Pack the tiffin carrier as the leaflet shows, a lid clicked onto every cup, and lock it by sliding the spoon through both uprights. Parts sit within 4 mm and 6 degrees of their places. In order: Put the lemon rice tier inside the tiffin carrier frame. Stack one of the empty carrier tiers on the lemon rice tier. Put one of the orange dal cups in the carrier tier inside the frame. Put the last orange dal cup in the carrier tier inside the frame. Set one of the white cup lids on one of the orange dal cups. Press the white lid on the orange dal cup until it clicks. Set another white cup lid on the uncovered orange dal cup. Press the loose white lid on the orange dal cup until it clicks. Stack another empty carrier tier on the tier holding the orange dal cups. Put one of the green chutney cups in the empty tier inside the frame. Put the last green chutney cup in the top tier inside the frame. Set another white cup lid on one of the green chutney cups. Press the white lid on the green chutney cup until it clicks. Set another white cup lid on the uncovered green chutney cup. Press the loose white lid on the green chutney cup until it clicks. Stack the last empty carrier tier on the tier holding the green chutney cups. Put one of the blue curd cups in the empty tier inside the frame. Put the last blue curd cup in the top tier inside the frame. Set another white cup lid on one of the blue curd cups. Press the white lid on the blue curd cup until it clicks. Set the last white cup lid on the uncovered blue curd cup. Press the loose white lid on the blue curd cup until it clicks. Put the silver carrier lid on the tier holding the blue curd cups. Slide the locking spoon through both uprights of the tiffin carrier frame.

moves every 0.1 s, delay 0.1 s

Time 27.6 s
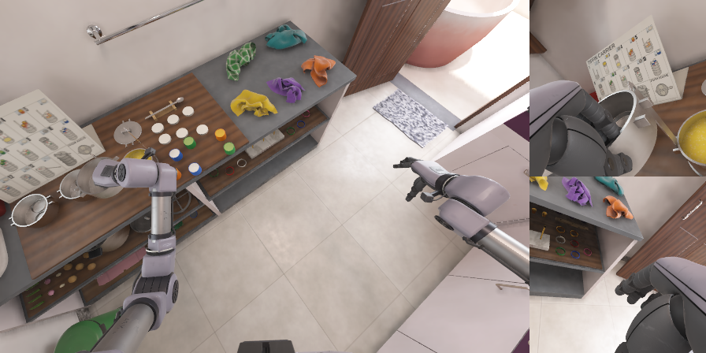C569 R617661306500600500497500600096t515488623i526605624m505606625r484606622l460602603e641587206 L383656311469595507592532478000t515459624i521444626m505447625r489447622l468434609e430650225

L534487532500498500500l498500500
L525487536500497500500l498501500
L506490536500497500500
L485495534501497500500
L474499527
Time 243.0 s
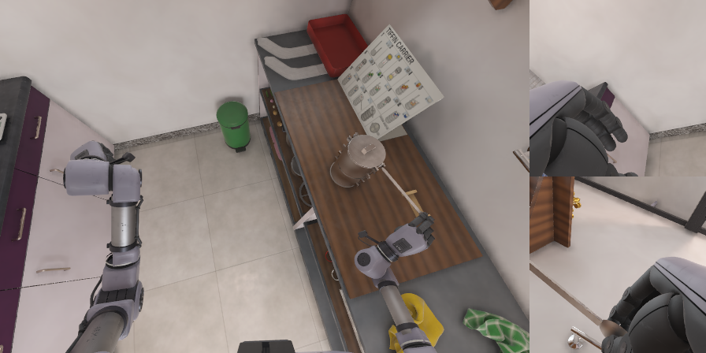C569 R624659275583507555499401514001t515536624i521552624m505550624r488543555l472540551e593640176 L382641316482597518568526431033t516477625i523429625m505430625r487429622l467428609e411645221

R498500504
R498500503
R498500503
R498500504
R497500505
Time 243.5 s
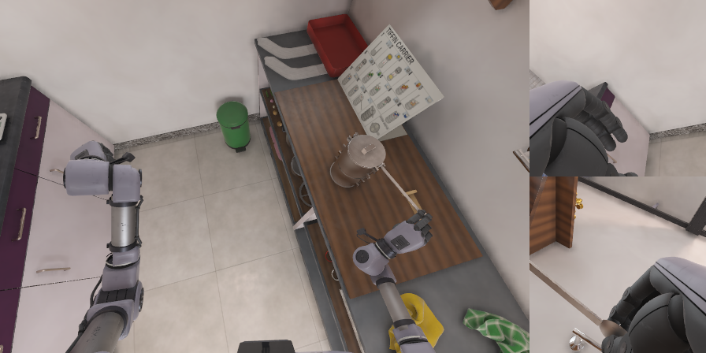C569 R623659277584507554499401515001t515536624i521552624m505550624r488543555l472540551e592641177 L382641316482597518568526431033t516477625i523429625m505430625r487429622l467428609e411645221

hold
hold
hold
R495499509i499487494m500485490
R490499518499500500500
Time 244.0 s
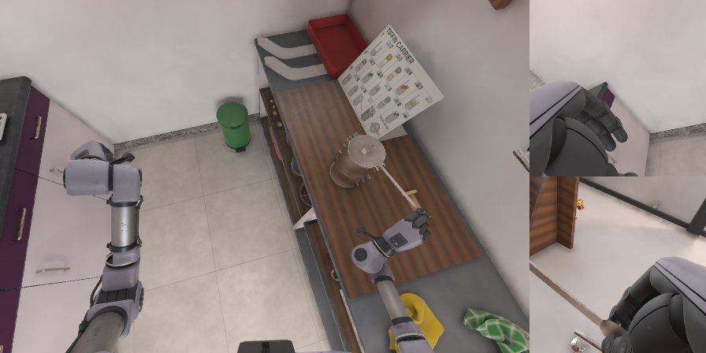C569 R622659278584507554499401515001t515536624i521552624m505550624r488543555l472540551e591642178 L382641316482597518568526431033t516477625i523429625m505430625r487429622l467428609e411645221

R487500524498500499500
R486500525
R485500526499500499500
R484500526498499499500
R485499526
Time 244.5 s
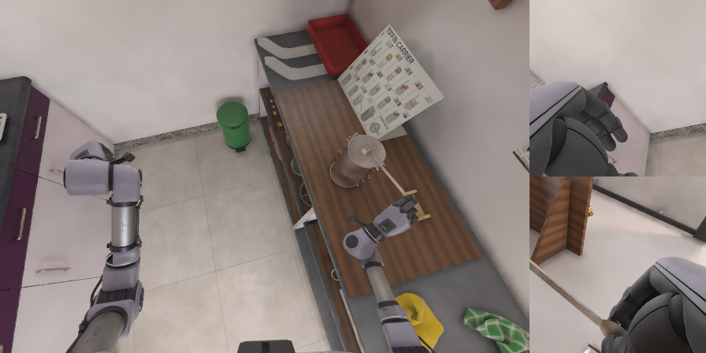C569 R615659291584507554497401517001t515536624i521553625m505550624r488543555l472540551e584647187 L382641316482597518568526431033t516477625i523429625m505430625r487429622l467428609e411645221

R486500525498500500500
R488500522
R490500517499499499500
R495499509
hold
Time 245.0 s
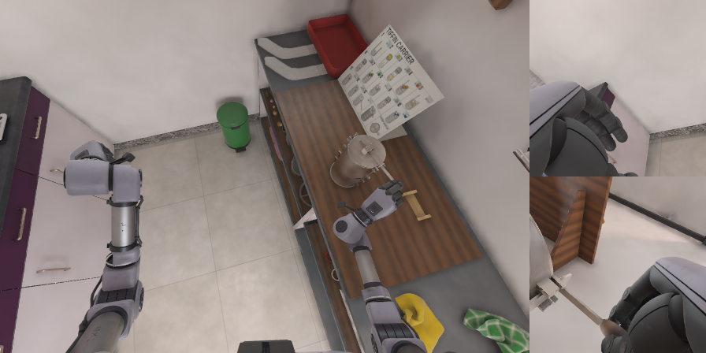C569 R608659303584507554496402519001t515536624i521553625m505550624r488543555l472540551e578651197 L382641316481597518568526431033t516477625i523429625m505430625r487429622l467428609e411645221

hold
R500502502499499501500
R499503505499498501500
R498502506
R497501506
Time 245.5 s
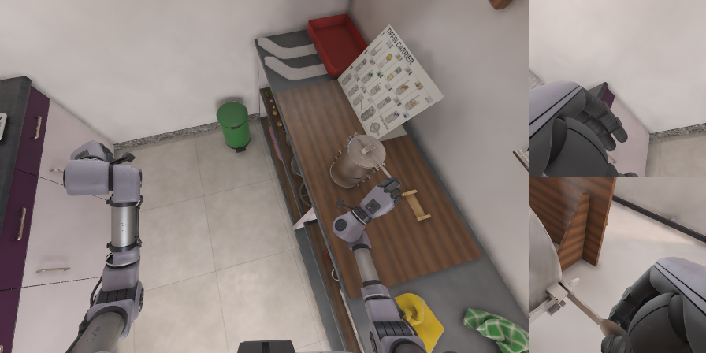C569 R608659305583508555496402520001t516536624i521553625m505550624r488543555l472540551e578651198 L382641316482597518568526431033t516477625i523429625m505430625r487429622l467428609e411645221

R497500505
R497500504
R498500504
R498500504
R498500503
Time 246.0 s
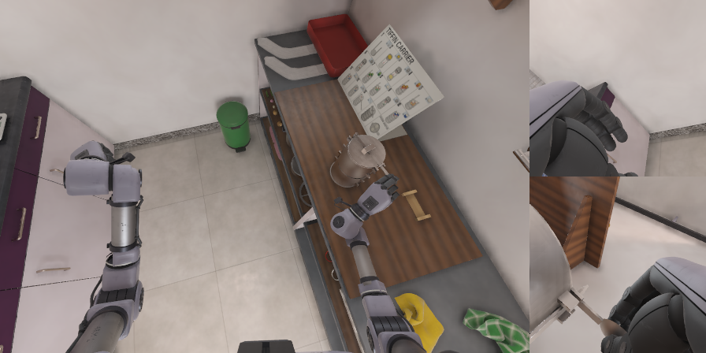C569 R606660308583508556496402520001t516536624i521553625m505550624r488543555l472540551e577651200 L382641316482597518568526431033t516477625i523429625m505430625r487429622l467428609e411645221

R498501503
hold
hold
hold
R498500503501500500500
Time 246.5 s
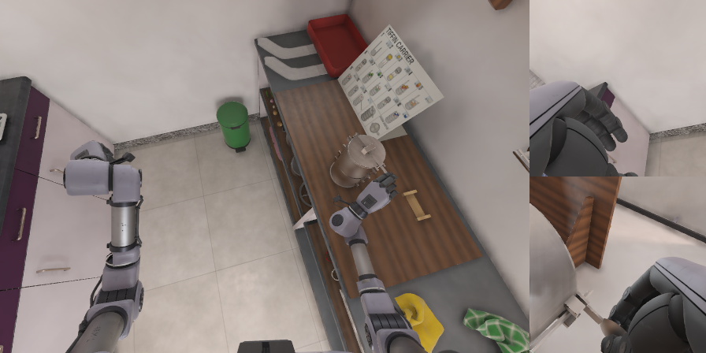C569 R605660309583508556496402520001t516536624i521553625m505550624r488543555l472540551e576652201 L382641316482597518568526431033t516477625i523429625m505430625r487429622l467428609e411645221

R496500506502500501500
R496499507503500502500t502526488
R497499506503500501500
R498500504
hold
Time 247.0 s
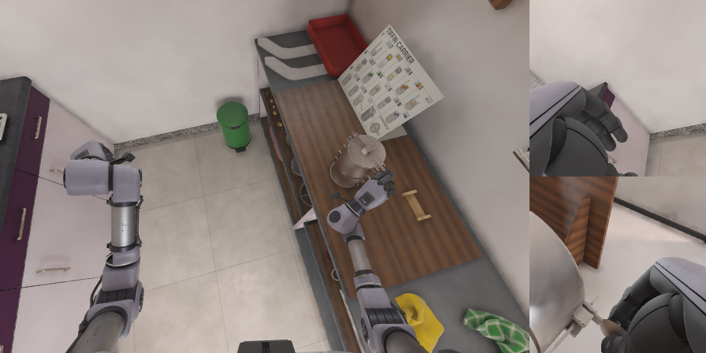C569 R604660311583507556497401517001t515536624i521553625m505550624r488543555l472540551e574652205 L382641316482597518568526431033t516477625i523429625m505430625r487429622l467428609e411645221

hold
hold
Rt501514495i499493497m500492495
Rt500500501i500499500m500499500
Rt500499500i500501500m500501500
Ri500501500
